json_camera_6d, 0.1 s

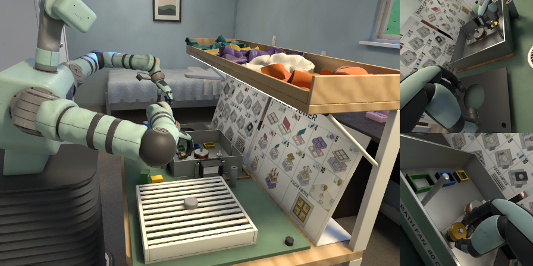R -64 82 1063, -4 93 37, 86 -16 48, 12, tips 9 27 103, 18 56 105, 3 48 103. L -161 -129 1316, -4 93 38, -82 -24 51, 19, tips 14 -17 90, 14 -61 92, 5 -36 62. Base. Camera 521, 4 -93 -37
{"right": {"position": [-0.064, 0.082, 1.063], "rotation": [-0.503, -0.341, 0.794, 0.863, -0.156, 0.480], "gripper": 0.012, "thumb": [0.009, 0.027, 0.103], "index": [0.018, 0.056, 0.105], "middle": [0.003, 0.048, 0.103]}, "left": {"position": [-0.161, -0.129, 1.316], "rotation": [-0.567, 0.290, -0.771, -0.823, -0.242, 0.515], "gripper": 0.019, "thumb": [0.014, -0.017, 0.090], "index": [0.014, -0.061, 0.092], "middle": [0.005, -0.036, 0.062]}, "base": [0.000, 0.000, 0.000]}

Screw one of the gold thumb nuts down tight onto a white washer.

{"right": {"position": [-0.065, 0.081, 1.064], "rotation": [-0.496, -0.342, 0.798, 0.867, -0.151, 0.475], "gripper": 0.000, "thumb": [0.023, 0.050, 0.093], "index": [0.017, 0.037, 0.099], "middle": [0.003, 0.046, 0.103]}, "left": {"position": [-0.161, -0.129, 1.316], "rotation": [-0.567, 0.289, -0.771, -0.823, -0.241, 0.515], "gripper": 0.019, "thumb": [0.014, -0.017, 0.090], "index": [0.013, -0.061, 0.092], "middle": [0.005, -0.037, 0.062]}, "base": [0.000, 0.000, 0.001]}
